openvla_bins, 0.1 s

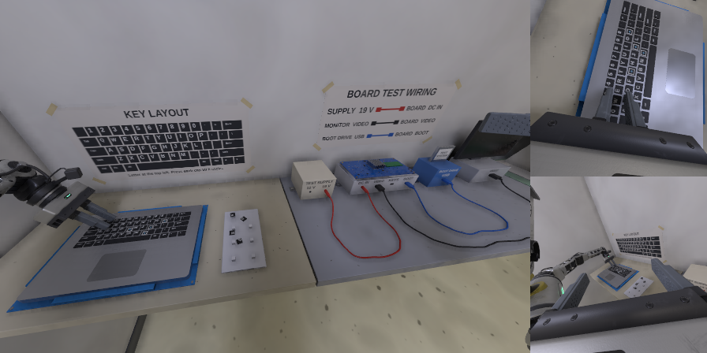R 220 -33 142, -87 -22 44, 50 -40 77, 110. L -456 129 509, 58 62 53, 14 56 -81, 21. Base. Camera 437, 0 -82 -57

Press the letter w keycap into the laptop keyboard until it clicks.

128 128 128 128 128 128 255 128 128 128 128 128 128 48 128 128 128
